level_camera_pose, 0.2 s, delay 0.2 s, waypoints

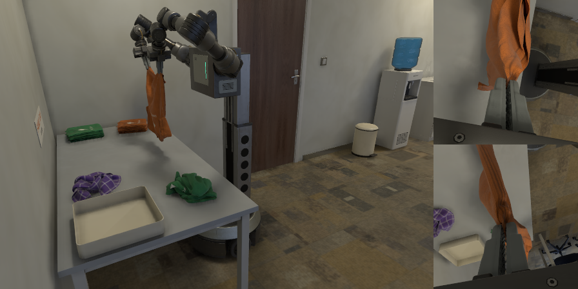R -406 176 1752, 28 90 -33, 87 -10 48, 4. L -303 176 1561, -12 91 41, 89 -8 44, 3. Base. Camera 1454, -1 36 93, 100 2 0
R398544688528590467587490548004 L424544640488591541589492544003 B500500500

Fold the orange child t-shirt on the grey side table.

R398544688527591467587491548006 L424544640488591540589492544006 B500500499
